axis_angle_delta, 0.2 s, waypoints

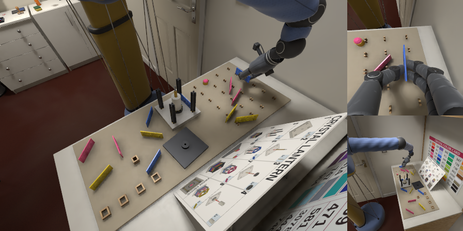R 822 4 948, -43 32 -85, 52 85 6, 0, tips 0 -10 176, 15 8 178, -15 11 177. Base. Camera 953 -675 1472, -41 45 -79, 80 60 -7

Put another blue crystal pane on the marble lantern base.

position: -0.4 -2.8 3.0; rotation: -0.24 -0.11 -0.97 6.7; thumb: 0.0 2.2 -1.2; index: 0.0 -1.9 -0.9; middle: 0.0 -1.6 -0.8
base: 0.0 0.0 0.0
